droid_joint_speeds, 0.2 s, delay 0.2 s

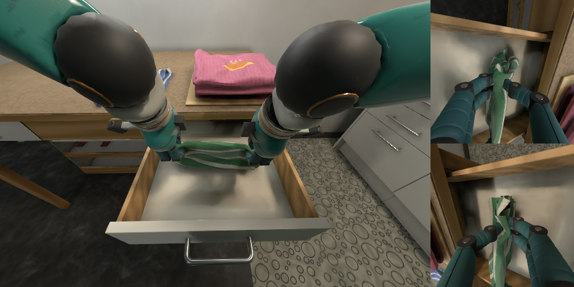R joints 65 42 -82 115 35 -79 -88, 423 -90 787, 44 0 -90, -90 -3 -44, 0, tips 0 -6 145, 12 8 147, -12 7 147. L joints 87 40 -107 113 -137 64 112, 434 94 790, 44 1 -90, 90 2 44, 0, tips 0 7 144, 12 -10 147, -12 -10 146. Torso joints 487. Base. Head 0 46. Camera 189 0 1045, 70 0 -72, 0 -100 0

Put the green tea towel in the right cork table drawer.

[-0.10, -0.04, -0.08, 0.01, -0.12, 0.00, 0.07, 1.00, 0.000, 0.000, 0.000, 0.000, 0.000, 0.000, 0.000, 0.000, 0.000, -0.14, -0.05, -0.03, 0.05, -0.16, 0.07, 0.11, 1.00, 0.000, 0.000, 0.000, 0.000, 0.000, 0.000, 0.000, 0.000, 0.000, 0.000, 0.000, 0.000, 0.00, 0.00, 0.00]
